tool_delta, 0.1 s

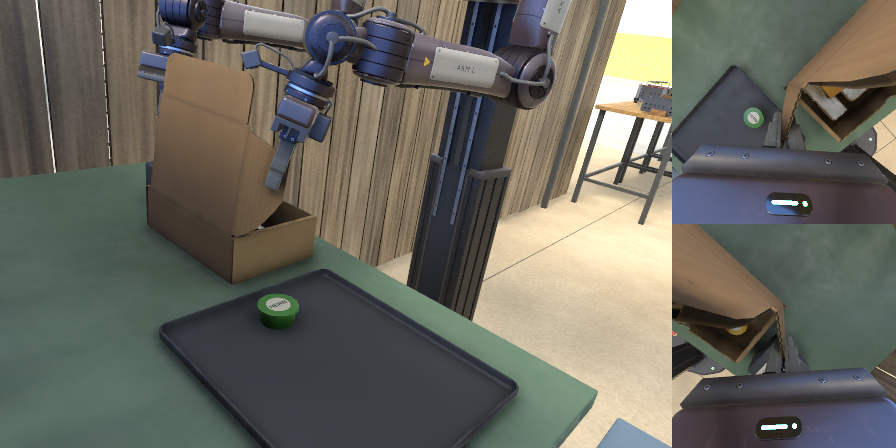R -293 223 922, -10 97 -21, -99 -11 -5, 2. L -63 229 689, -28 96 -8, 7 11 99, 7. Base. Camera 408, 4 39 92, 99 -11 0

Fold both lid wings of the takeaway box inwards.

R499489502496502516498 L498511501505508485501 B500500500
